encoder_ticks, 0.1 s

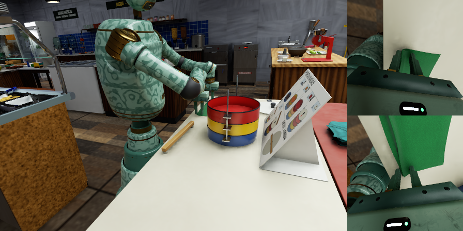R joints 61 3 -89 94 90 -112 54, 340 60 20, 1 0 -100, 95 -30 1, 24. L joints 40 51 -54 110 90 -108 -24, 404 269 20, 0 0 -100, 96 -29 0, 24. Torso joints 340. Base. Camera 389 -1020 446, -17 91 -38, 99 15 -7
2739,2082,1041,3120,3077,770,2667,24,2504,2629,1429,3303,3074,818,1775,24,340,0,0,2048

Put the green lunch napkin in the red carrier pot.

2744,2076,1030,3141,3086,760,2699,24,2503,2632,1429,3308,3075,818,1778,24,340,0,0,2048
